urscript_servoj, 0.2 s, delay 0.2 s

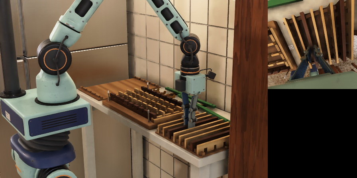R joints 17 32 -13 113 13 36 -39, 425 -211 35, 1 0 -100, 1 -100 0, 11. Torso joints 425. Base. Camera -465 -1295 590, 50 81 -29, 85 -53 -3
servoj([0.3030, 0.5632, -0.2325, 1.9775, 0.2236, 0.6222, -0.6889])
rq_move(235)
set_torso([0.425])
set_base([0.000, 0.000, 0.0000])

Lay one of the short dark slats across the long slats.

servoj([0.2931, 0.5288, -0.2430, 1.9774, 0.2108, 0.6559, -0.6775])
rq_move(255)
